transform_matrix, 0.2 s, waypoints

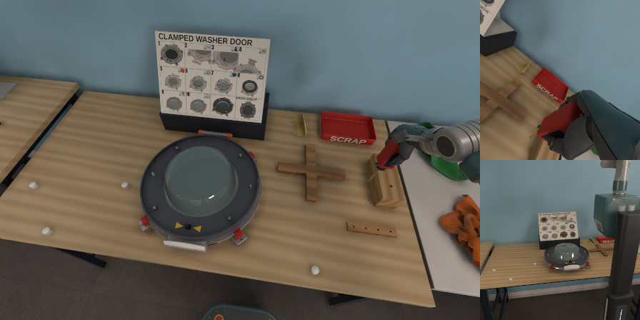R 573 -372 1059, 2 -1 -100, 100 -2 2, 36, tips 15 21 124, 20 72 126, 3 72 126, -12 65 121, -27 88 110. Base. Camera 125 4 1604, 56 8 -82, 13 -99 0
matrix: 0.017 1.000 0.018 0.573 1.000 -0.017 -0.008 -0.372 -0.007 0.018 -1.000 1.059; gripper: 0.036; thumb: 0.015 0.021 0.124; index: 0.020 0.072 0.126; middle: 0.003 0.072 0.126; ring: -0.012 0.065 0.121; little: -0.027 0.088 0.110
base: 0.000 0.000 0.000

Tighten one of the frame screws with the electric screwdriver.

matrix: 0.025 1.000 0.016 0.572 1.000 -0.025 -0.007 -0.364 -0.006 0.017 -1.000 1.060; gripper: 0.022; thumb: 0.017 0.050 0.115; index: 0.020 0.053 0.121; middle: 0.004 0.061 0.122
